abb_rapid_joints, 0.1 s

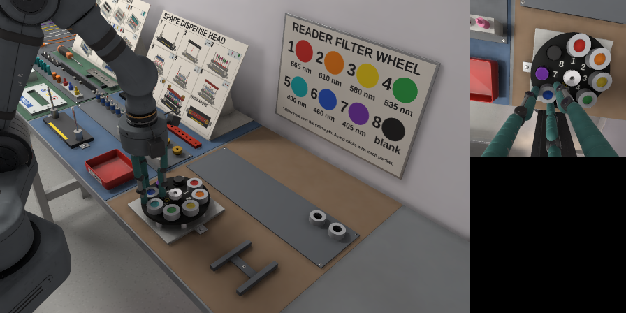R joints -36 75 16 131 -10 38 102, 399 -73 52, 0 0 -100, 50 -87 0, 36. Torso joints 729. Base. Camera -197 -570 705, 73 35 -59, 44 -90 3
MoveAbsJ [-36.4,74.6,15.8,130.9,-9.6,38.5,101.5], vmax, fine, tool0;
g_MoveTo 36.2;
Set_torso [729.0];
Set_base [0.0,0.0,0.0];

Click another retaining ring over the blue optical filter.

MoveAbsJ [-36.3,74.6,15.8,130.7,-9.7,38.7,101.9], vmax, fine, tool0;
g_MoveTo 46.4;
